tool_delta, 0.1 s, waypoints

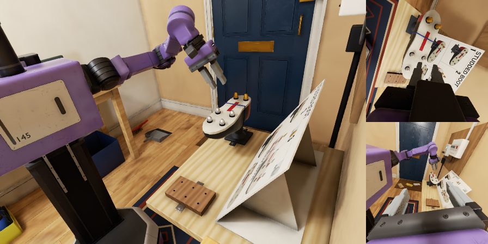R -361 120 295, 67 15 73, 71 -41 -57, 94. L 81 235 632, 45 89 -12, 83 -46 -32, 27. Camera 1293, -7 50 86, 99 14 0

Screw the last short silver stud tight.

done
